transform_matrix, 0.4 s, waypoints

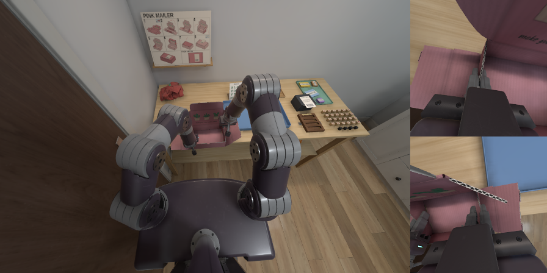R 515 -159 916, 33 2 -94, 3 -100 0, 10. L 505 62 821, 62 3 -78, 4 -100 0, 7. Base. Camera 7 -4 1622, 52 -3 -85, -6 -100 0
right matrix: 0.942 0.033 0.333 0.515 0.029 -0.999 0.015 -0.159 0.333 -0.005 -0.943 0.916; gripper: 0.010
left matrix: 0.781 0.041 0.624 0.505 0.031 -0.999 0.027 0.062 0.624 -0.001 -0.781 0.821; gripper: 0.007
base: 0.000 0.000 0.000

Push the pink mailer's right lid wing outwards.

right matrix: 0.821 0.067 0.567 0.516 0.024 -0.996 0.084 -0.170 0.570 -0.055 -0.820 0.940; gripper: 0.000
left matrix: 0.777 0.050 0.627 0.506 0.034 -0.999 0.039 0.062 0.629 -0.009 -0.778 0.814; gripper: 0.000
